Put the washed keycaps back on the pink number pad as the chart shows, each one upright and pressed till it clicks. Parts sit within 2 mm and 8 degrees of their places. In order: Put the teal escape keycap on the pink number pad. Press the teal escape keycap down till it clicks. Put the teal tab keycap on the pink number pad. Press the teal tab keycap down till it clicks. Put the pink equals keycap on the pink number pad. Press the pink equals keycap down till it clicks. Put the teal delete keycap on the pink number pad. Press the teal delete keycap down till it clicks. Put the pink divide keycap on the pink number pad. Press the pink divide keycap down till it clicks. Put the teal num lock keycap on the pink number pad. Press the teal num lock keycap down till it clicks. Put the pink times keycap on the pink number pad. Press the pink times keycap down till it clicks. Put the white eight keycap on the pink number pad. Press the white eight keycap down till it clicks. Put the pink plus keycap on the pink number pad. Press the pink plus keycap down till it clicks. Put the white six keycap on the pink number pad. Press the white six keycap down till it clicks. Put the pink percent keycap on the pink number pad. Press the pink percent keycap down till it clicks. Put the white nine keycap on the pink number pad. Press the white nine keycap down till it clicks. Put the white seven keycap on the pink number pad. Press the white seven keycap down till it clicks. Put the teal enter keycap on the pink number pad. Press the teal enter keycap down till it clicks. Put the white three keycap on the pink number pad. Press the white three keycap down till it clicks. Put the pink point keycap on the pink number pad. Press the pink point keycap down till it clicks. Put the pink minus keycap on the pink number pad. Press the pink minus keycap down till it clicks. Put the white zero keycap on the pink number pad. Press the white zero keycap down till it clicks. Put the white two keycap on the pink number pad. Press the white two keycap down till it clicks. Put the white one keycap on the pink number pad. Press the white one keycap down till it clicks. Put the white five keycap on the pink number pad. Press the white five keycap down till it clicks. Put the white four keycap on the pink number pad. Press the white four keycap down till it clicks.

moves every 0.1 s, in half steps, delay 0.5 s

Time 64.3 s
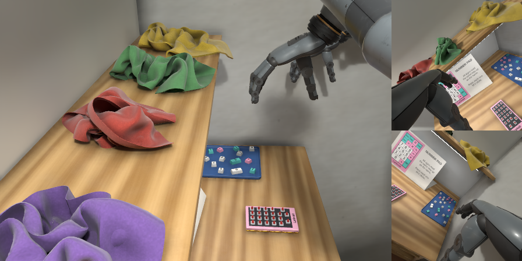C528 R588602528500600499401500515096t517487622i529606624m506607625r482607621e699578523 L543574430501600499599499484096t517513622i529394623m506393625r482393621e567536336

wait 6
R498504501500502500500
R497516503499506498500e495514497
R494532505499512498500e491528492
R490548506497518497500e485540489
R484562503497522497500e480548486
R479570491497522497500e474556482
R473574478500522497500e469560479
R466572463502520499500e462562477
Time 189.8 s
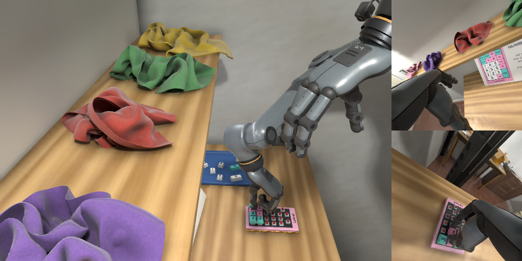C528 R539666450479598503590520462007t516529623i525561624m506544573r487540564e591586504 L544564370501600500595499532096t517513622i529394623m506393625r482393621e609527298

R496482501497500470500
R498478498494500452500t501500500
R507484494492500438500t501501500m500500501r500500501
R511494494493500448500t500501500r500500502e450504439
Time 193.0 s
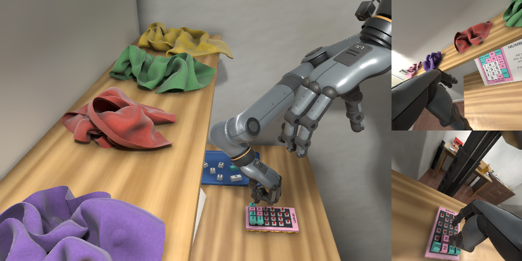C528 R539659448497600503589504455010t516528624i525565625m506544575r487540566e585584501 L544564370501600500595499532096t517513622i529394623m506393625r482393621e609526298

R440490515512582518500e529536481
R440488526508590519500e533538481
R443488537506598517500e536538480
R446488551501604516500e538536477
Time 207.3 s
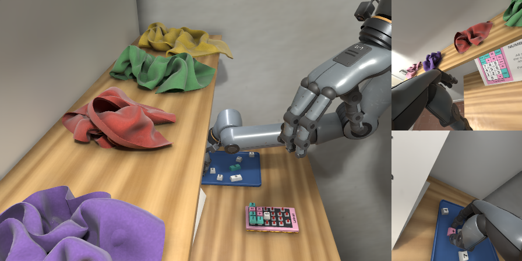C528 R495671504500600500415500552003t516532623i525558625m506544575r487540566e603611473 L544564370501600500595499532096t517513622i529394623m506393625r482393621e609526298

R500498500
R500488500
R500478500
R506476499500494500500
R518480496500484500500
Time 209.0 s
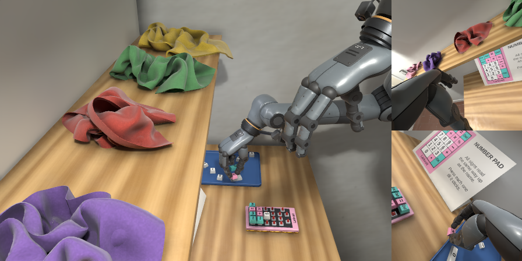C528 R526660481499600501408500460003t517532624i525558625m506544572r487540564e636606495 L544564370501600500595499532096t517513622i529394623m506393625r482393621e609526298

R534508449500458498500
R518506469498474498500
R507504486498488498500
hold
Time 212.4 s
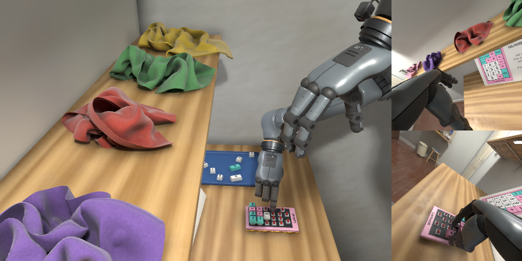C528 R546663454499600490465491407010t516527624i525564625m506544575r487540566e636599505 L544565370501600500595499532096t517513622i529394623m506393625r482393621e609527298

R503534497500500500500t499500500
Rt499499500
L489504498
Rt500497501
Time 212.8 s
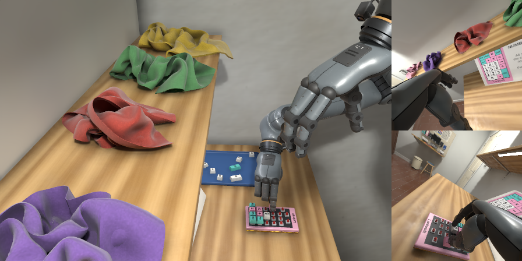C528 R545664451498597478465479409010t517528624i525564625m506544575r487540566e635600503 L544564370501600500595499532096t517513622i529394623m506393625r482393621e609526298

R500526492t499497501
R500504492t498496502
R499482496
R492476508500502500500
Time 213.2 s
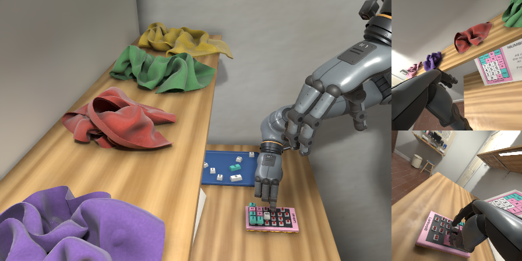C528 R546664452498598479465480409008t518530623i525564625m506544575r487540566e635600503 L545564370500600500595500532096t517513622i529394623m506393625r482393621e609526298

R485478524504504501500
R468484550512504499500t501501500
R450488579520506498500t501502499 L503498503
R430496601526508496500
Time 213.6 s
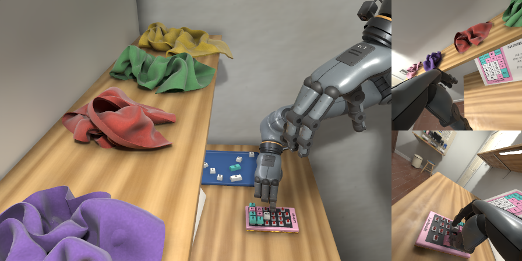C528 R545663451499598479465479408011t516527624i525564625m506544575r487540566e635600503 L544565369501600500595499532096t517513622i529394623m506393625r482393621e609527298

R417502615526510496500
R412506622518510496500
R416512621508510498500
R429518604502510502500
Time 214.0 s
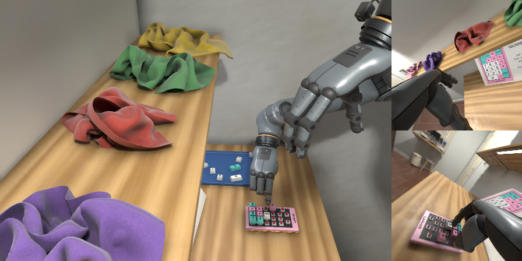C528 R540659459498599485463486408011t516527624i525564625m506544575r487540566e630597507 L544564369501600500595500532096t517513622i529394623m506393625r482393621e609526298

R444522582500508502500 L502500500
R463522553
R480518529502502500500
R494512510502502500500
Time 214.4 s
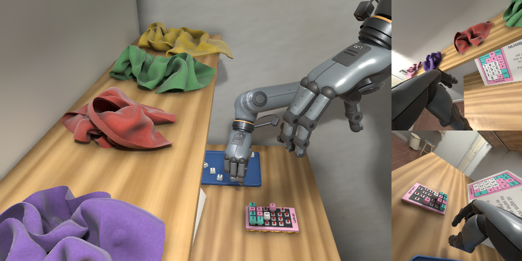C528 R523660484501600500456500410010t517528623i525564625m506544575r487540566e614593509 L544564370501600500595499532096t517513622i529394623m506393625r482393621e609526298

R498504502
hold
hold
R503508493
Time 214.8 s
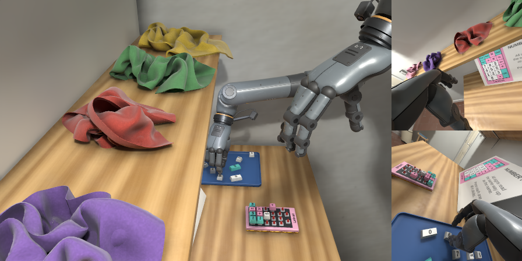C528 R512665500500600499452500412010t517528623i525564625m506544575r487540566e602592505 L544564370501600500595499532096t517513622i529394623m506393625r482393621e609526298

R503518487
R502526489
R501524496
R500516498
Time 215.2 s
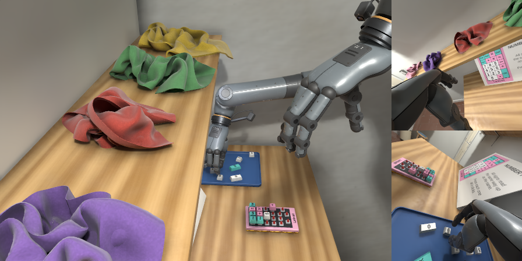C528 R511666501501600500451500413010t517528623i525564625m506544575r487540566e602592505 L544564370501600500595499532096t517513622i529394623m506393625r482393621e609526298

R500506500
hold
hold
hold
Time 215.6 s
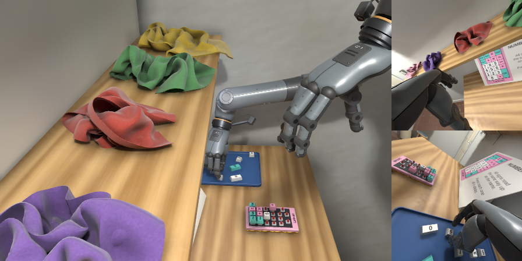C528 R511670499501600500451500413010t517528623i525564625m506544575r487540566e601594503 L544564370501600500595499532096t517513622i529394623m506393625r482393621e609526298

Rt500502500i500497500
Rt500504500i499494500
Rt500504500
Rt500504500i499494500
Rt500504500i499494500
Rt500501500i500497499m500500499
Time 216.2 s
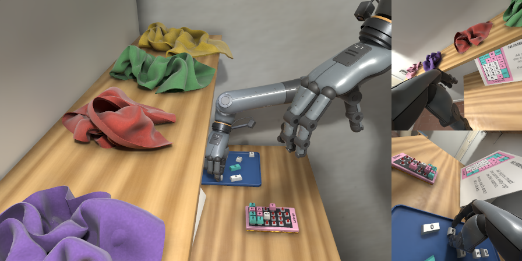C528 R511671499500600500451500413009t517528623i525564625m506544575r487540566e601594503 L544564370501600500595499532096t517513622i529394623m506393625r482393621e609526298

Rm500500498r500500499
Rt501501499r500500498
hold
hold
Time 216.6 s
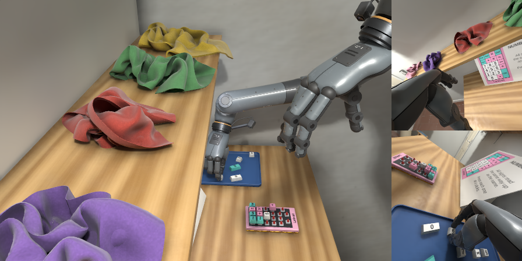C528 R511671499500600500451500413003t517532624i525559626m506544575r487540566e601594503 L544564370501600500595499532096t517513622i529394623m506393625r482393621e609526298

R500498500
R500488500
R500476500500502500500
R503476497500508500500
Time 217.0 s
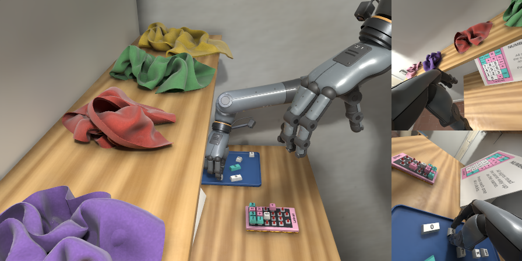C528 R511671499500600500451500413004t517531624i524558625m506544573r487540565e601594503 L544564370501600500595499532096t517513622i529394623m506393625r482393621e609526298

R510480488500518500500
R524480470500532500500
R538478449500548502500
R555480426500562502500e620528494
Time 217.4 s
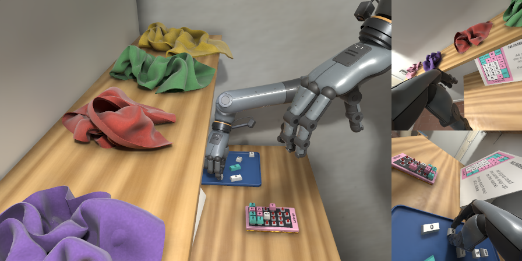C528 R511669499500600500451500413004t517531623i524558625m506544573r487540564e602593504 L544564370501600500595499532096t517513622i529394623m506393625r482393621e609526298

R568482409500574502500e627544462
R571486402500578502500e622560420 L502500498
R568490401498576502500e609566380
R568496401500578502500e597556356
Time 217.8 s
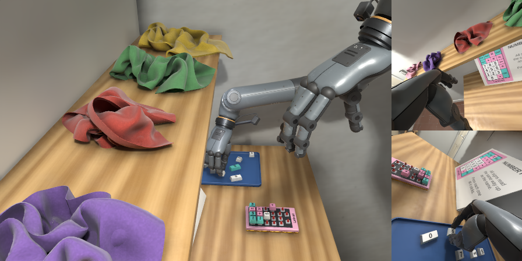C528 R515665495501600501436501423004t517531623i524558625m506544573r487540564e616595507 L544564370501600500595499532096t517513622i529394623m506393625r482393621e609526298

R569500403502578500500e580532372
R563502412502570500500e559512405
R553506425500558500500e539504434
R537508447500540500500e522502458
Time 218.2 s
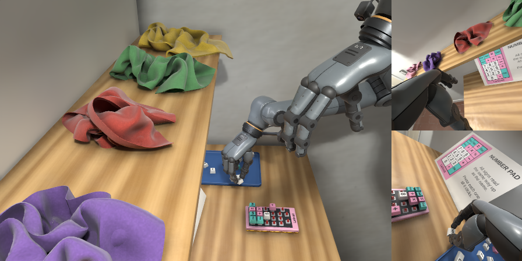C528 R529661476500600500406500466004t517531623i524558625m506544573r487540564e641607492 L544564370501600500595499532096t517513622i529394623m506393625r482393621e609526298

R522510469502526500500e509500475
R509506484500512500500e502500489
R503502493
hold
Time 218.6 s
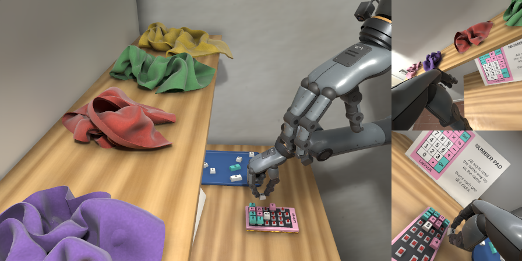C528 R543661457500600500402500519004t517531623i524558625m506544573r487540564e655611470 L544564369501600500595499532096t517513622i529394623m506393625r482393621e609526298

hold
R500508502e495500507
R500516502500502500500e493500516
R500518500e492500520
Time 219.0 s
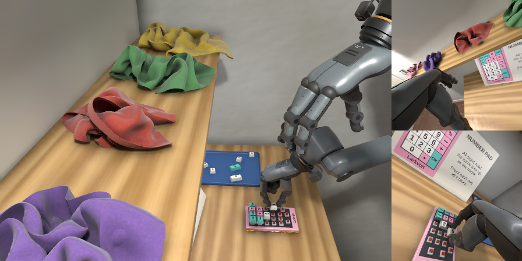C528 R547662451500600500407500536004t517531623i524558625m506544573r487540564e656611467 L544564370501600500595499532096t517513622i529394623m506393625r482393621e609526298

R498514500e492500518
R500508500e494500511
hold
hold
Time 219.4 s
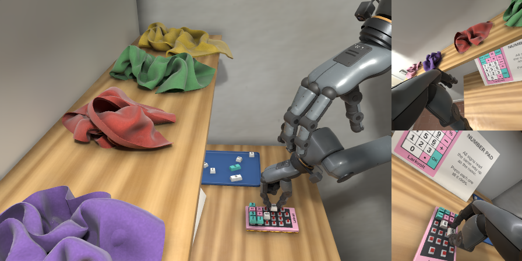C528 R547664451500600500407500536004t517531623i524558625m506544573r487540564e656611469 L544564370501600500595499532096t517513622i529394623m506393625r482393621e609526298

R500500500
hold
R498498500e496498509
R498496500e494498518
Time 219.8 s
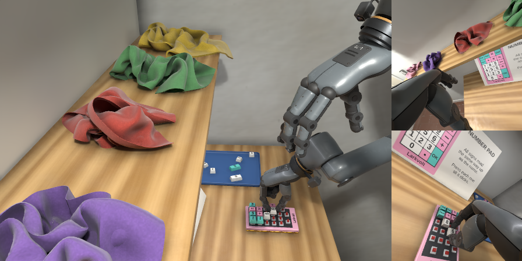C528 R547666451500600500407500536004t517531623i524558625m506544573r487540564e655611471 L544564370501600500595499532096t517513622i529394623m506393625r482393621e609527298

Re492498520
R500502502t500502500m500500499
Re494498511
hold
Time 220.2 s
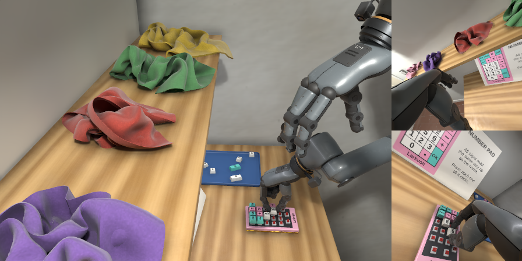C528 R547666451500600500407500536004t517531623i524558625m506544573r487540564e654611472 L544564370501600500595499532096t517513622i529394623m506393625r482393621e609526298

R500500500
hold
Ri500499500
Rt500501500i500499500
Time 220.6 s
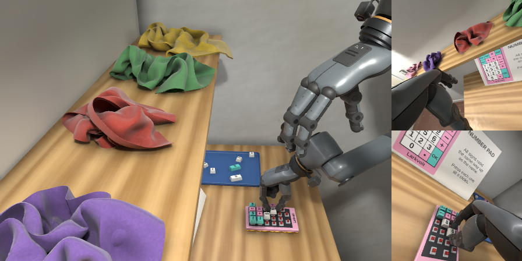C528 R547666451500600500407500536004t517531624i524558625m506544572r487540564e653610475 L544564370501600500595499532096t517513622i529394623m506393625r482393621e609526298

Rt500499500i500501500
Rt500498500
Rt500498500i500502500
Rt500497500i500503500
Rt500497500i500506500m500500501r500500501
Rt500499500m500500502
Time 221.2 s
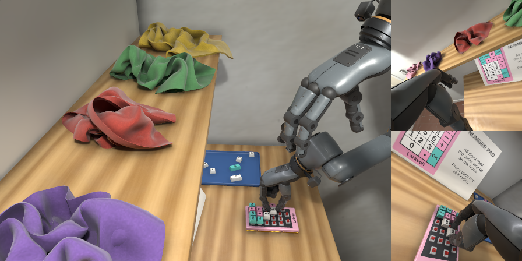C528 R547666451500600500407500536004t517530624i524558625m506544572r487540564e653610476 L544564370501600500595499532096t517513622i529394623m506393625r482393621e609526298

Rr500500502
Rt500501500m500500502
hold
Re496498509
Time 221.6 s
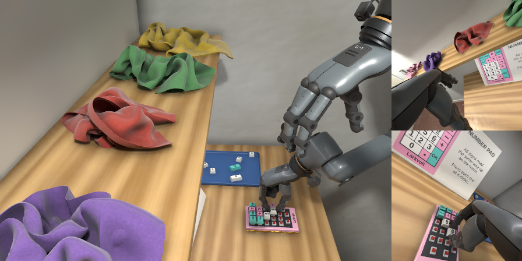C528 R547666451500600500407500536009t516527624i525561625m506544572r487540565e653610476 L544564370501600500595499532096t517513622i529394623m506393625r482393621e609526298

R500496500500500502500
R500486500502500510500e507494515
R500478500502500520500e520490514
R492480502504500528500e520486516
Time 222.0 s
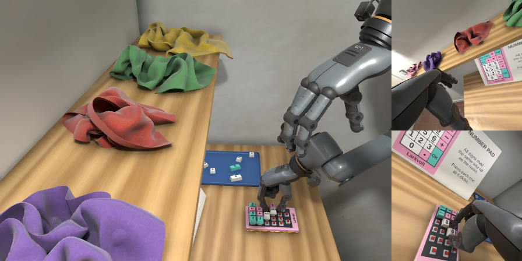C528 R547666451500600500407500536010t516528624i525565625m506544575r487540566e653610476 L544564370501600500595499532096t517513622i529394623m506393625r482393621e609526298

R484490503503500532500e517488511
R488504501503498522500
R496516501
R500528500
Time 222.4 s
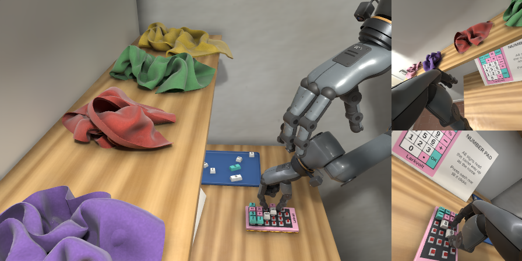C528 R546663451493600501407493536010t516528624i525565625m506544575r487540566e655609478 L544565370501600500595499532096t517513622i529394623m506393625r482393621e609527298

R500532500
R502532502
Rt501498501
Rt501495502
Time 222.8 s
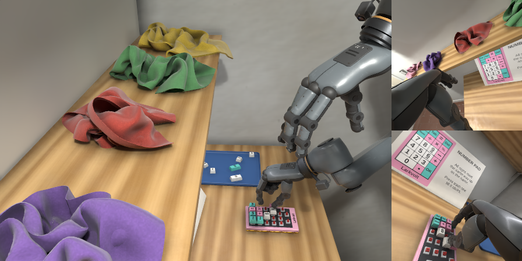C528 R544664452478597503409478535010t516528624i525565625m506544575r487540566e657607480 L544564370501600500595499532096t517513622i529394623m506393625r482393621e609526298

Rt501493502
R495522505t501493502
R495502505t502492502
R495482507
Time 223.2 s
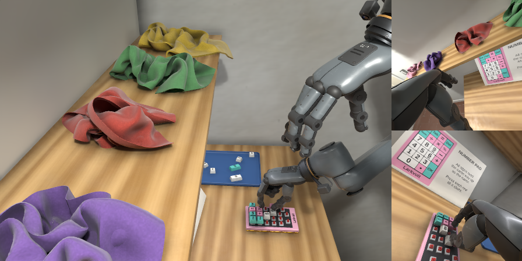C528 R545665451477597502409478535005t516533622i525565625m506544575r487540566e657608479 L545564369500600500595500532096t517513622i529394623m506393625r482393621e609526298

R492472510500502500500t501492502
R489472517500506498500
R478472538499510494500t499502500
R461470564499514488500t499504499e459508519
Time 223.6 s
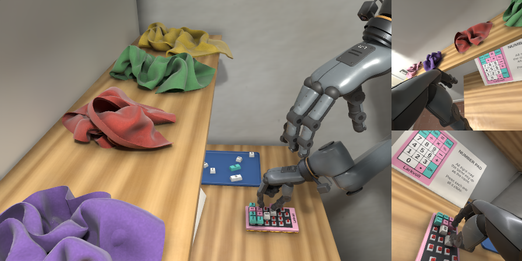C528 R544664451478598502409479535009t518528624i525565625m506544575r487540566e657608479 L544564370501600500595499532096t517513622i529394623m506393625r482393621e609527298

R442472591499516484500t499504499e439510528
R426478609497520484500e424510527
R419482614496522482500e409508526
R417482615494522483500e401504526
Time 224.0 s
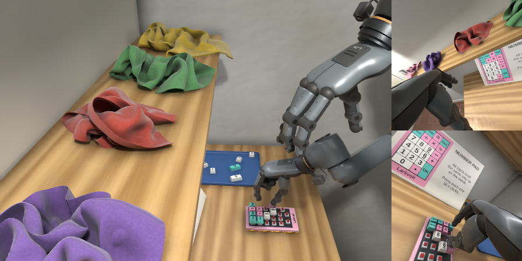C528 R541659456480598503410481539014t518524625i525565625m506544575r487540566e655608480 L544564369501600500595499532096t517513622i529394623m506393625r482393621e609526298

R416484613495520487500e400498522
R414488611498520492500e402490520
R412492612499522496500e401484516
R412494612502522498500e402478511
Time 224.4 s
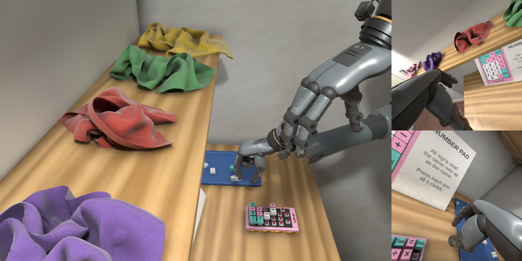C528 R525654481494600502416494553010t517527624i525565625m506544575r487540566e639610486 L544564370501600500595499532096t517513622i529394623m506393625r482393621e609526298

R409496608502522500500e397468508
R410496604502520502500
R420496591503518503500
R433498576503516503500
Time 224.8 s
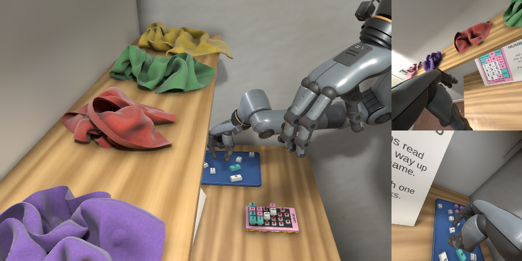C528 R506651505501600499425501566010t517527624i525565625m506544575r487540566e617608490 L544564370501600500595500532096t517513622i529394623m506393625r482393621e609526298

R452500554502510502500
R472500531502506502500
R488500513
hold
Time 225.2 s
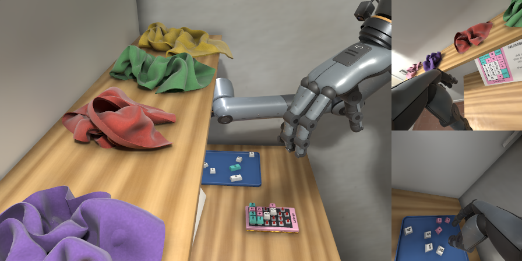C528 R488651526501600499435501576010t517527624i525565625m506544575r487540566e595600491 L544564370501600500595499532096t517513622i529394623m506393625r482393621e609526298

hold
hold
R500502500
hold
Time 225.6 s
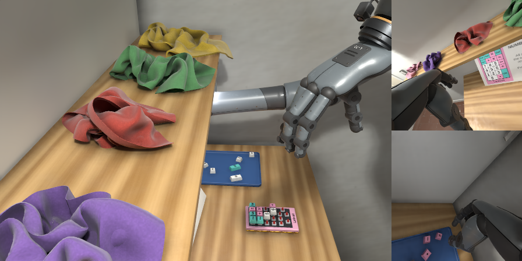C528 R482650532500600499439501579010t517527624i525565625m506544575r487540566e585594489 L544564370501600500595499532096t517513622i529394623m506393625r482393621e609526298

R500504500 L500504500
R500516500e500516502 L502518500e500518500
R500534500e500534502 L502534500e500536500
R500548500e500544500 L500548498e500546500
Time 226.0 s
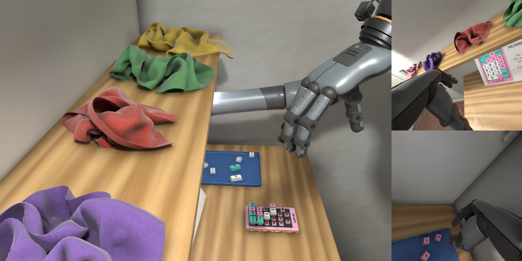C528 R482651532500600500438500579010t517527624i525565625m506544575r487540566e585594489 L544564370501600500595499532096t517513622i529394623m506393625r482393621e609526298

R500552500e497544497 L498550500e500546500
R500546498e500542498 L500548500e500544500
R500536500e500540502 L500538500e500540500
R502522502e503536503 L502522500e500532502
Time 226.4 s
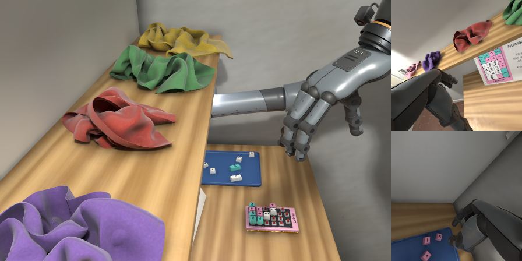C528 R483654532500600500439500579010t517527624i525565625m506544575r487540566e585597489 L544568370501600500595499532096t517513622i529394623m506393625r482393621e609530298

R502508500e502520502 L502506500
Re500504500
hold
hold
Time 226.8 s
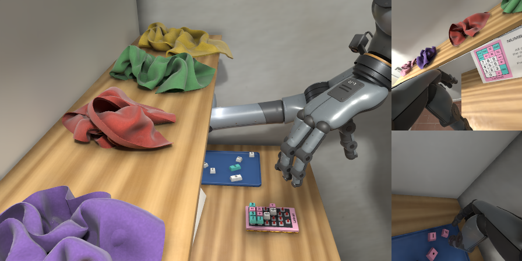C528 R482665532500600500438500579010t517527624i525565625m506544575r487540566e585607489 L544579370501600500595499532096t517513622i529394623m506393625r482393621e609540298

hold
R498510498
R495518497
R495522497
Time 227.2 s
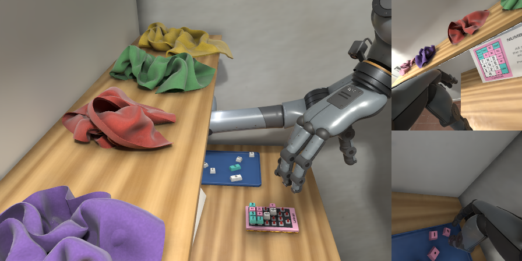C528 R483666532500600500438500579010t517527624i525565625m506544575r487540566e585609489 L544579370501600500595499532096t517513622i529394623m506393625r482393621e609542298

R500520498
R507514494
R513504493
R511500495
R502500498
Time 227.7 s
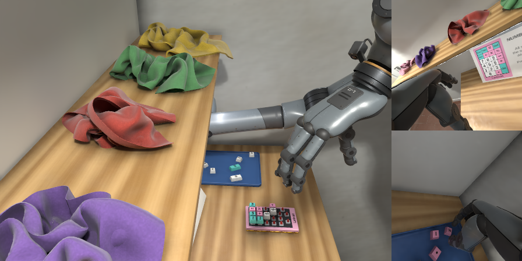C528 R482668532500600500439500579010t517527624i525565625m506544575r487540566e583609488 L544579370501600500595499532096t517513622i529394623m506393625r482393621e609542298

R496504501
R493506504
R495504505
hold
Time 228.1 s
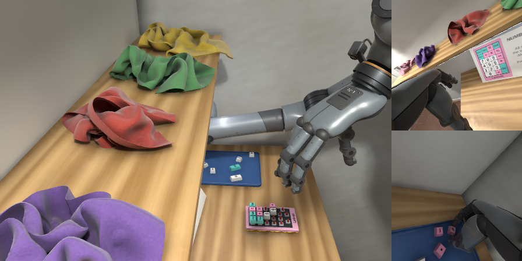C528 R483670531500600500438500579010t517527624i525565625m506544575r487540566e585610488 L544579370501600500595499532096t517513622i529394623m506393625r482393621e609542298

R500498500
hold
Rt500504500i500496500
Rt500506500i500494500
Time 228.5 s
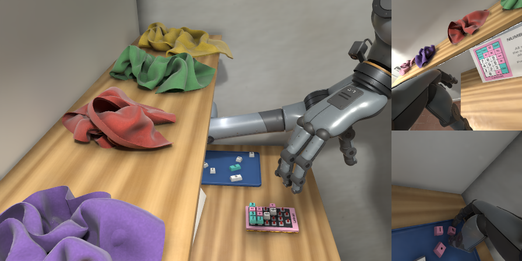C528 R482671531500600500438500579010t517527624i525565625m506544575r487540566e584609488 L544580370501600500595499532096t517513622i529394623m506393625r482393621e609542298

Rt500506500i500494500
Rt500506500i500494500
Rt500502499i500497499
Rt501502499m500500499r500500499
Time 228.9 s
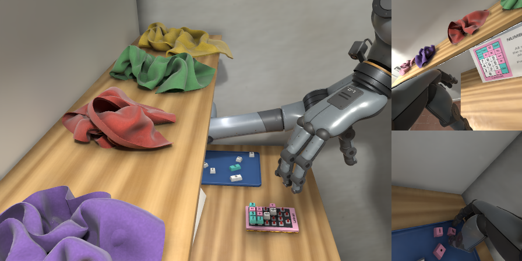C528 R482671531500600500438500579010t517528624i525565625m506544575r487540566e584609488 L544579370501600500595499532096t517513622i529394623m506393625r482393621e609542298

Rm500500498r500500498
hold
Rt500503499m500500498
hold
